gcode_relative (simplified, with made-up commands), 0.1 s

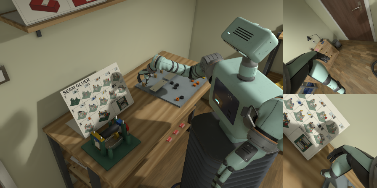R 326 -498 168, 1 0 -100, 65 -76 1, 34, tips 13 16 105, 18 63 105, 3 62 105. L 317 391 476, 0 0 -100, -94 -34 0, 81, tips 13 10 103, 18 -89 104, 3 -90 105. Base. Camera 608 659 992, -18 -77 -61, -97 23 0

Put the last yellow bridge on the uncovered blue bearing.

T1 G91 G1 X-21.6 Y-8.2 Z-4.3 A0.1 B0.0 C-3.9 S33.8
